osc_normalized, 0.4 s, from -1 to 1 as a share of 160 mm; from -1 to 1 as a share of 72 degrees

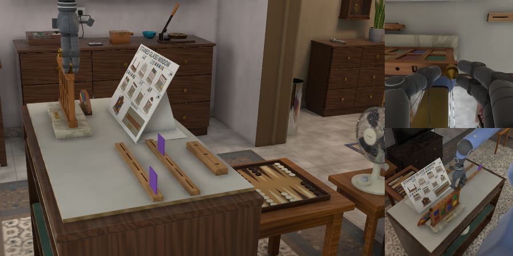R 557 -158 262, 0 0 -100, -5 -100 0, 27, tips 0 -25 177, 15 24 178, -15 24 178. Base. Camera 349 -1748 610, 36 87 -34, 93 -37 4

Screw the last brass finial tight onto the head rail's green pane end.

[-0.011, -0.004, -0.001, 0.001, 0.001, 0.566, 0.65, 0.000, 0.000, 0.000, 0.000, 0.000, 0.000, 0.000, 0.000, 0.000, 0.000, 0.000, 0.000]
